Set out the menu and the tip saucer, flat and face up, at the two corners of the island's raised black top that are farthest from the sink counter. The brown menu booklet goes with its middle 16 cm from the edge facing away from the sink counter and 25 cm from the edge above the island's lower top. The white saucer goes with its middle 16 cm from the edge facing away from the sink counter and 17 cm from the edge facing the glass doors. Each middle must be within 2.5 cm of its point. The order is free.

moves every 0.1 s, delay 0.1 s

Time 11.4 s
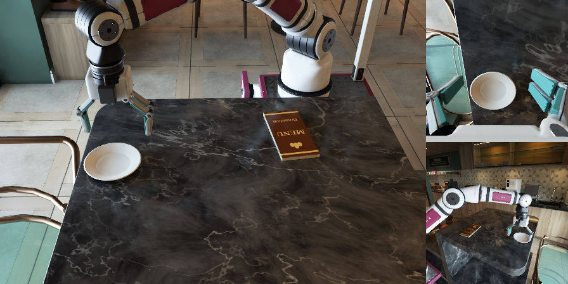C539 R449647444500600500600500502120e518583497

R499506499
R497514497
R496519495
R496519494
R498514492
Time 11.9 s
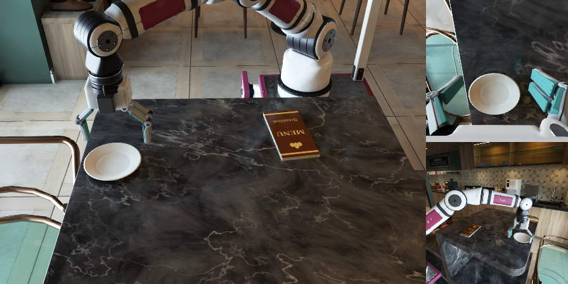C539 R447653442500600500600500502120e517586495

R500507491499500500500
R501501490
R500500491
R501499495
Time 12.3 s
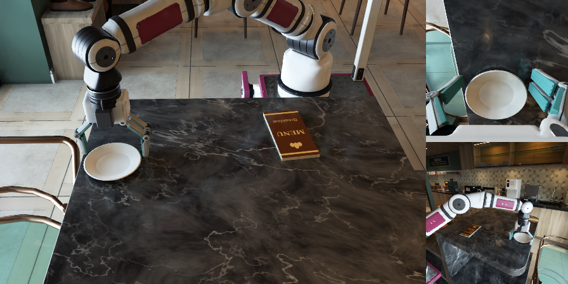C539 R447658438500600500600500502120e515590492

hold
hold
R500497501500500500482
hold
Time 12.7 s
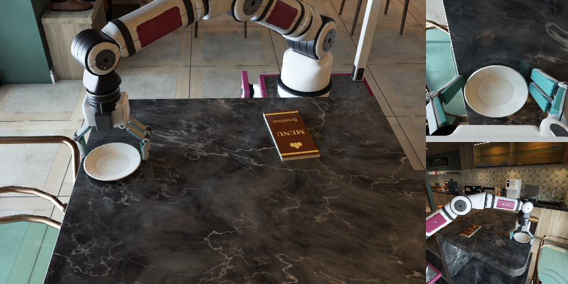C539 R447658436500600500600500502120e515592492

hold
hold
hold
R501493502
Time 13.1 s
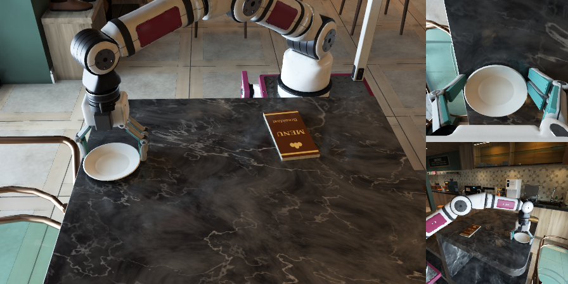C539 R446658436500600500600500502112e514592491

R502486502
R504480504
R506478506
R507481507
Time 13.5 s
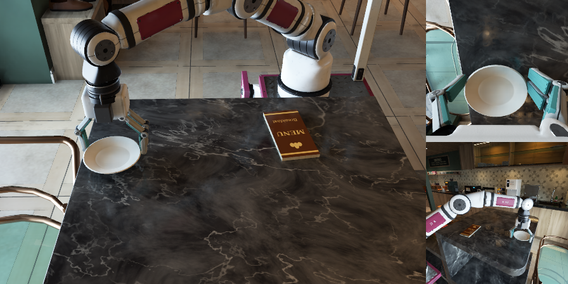C539 R447653437500600500600500502112e515590492

R506486506
R503493504
hold
R501498501
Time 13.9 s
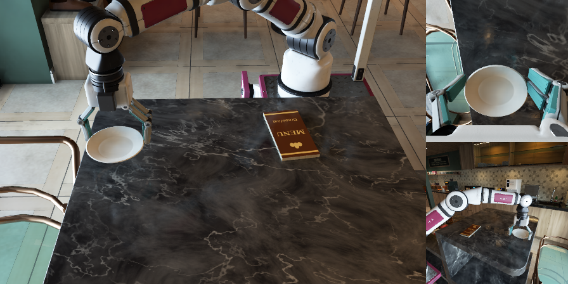C539 R449648439500600500600500502112e517586494

hold
R502497502
R507497507
R514497514
R524497524
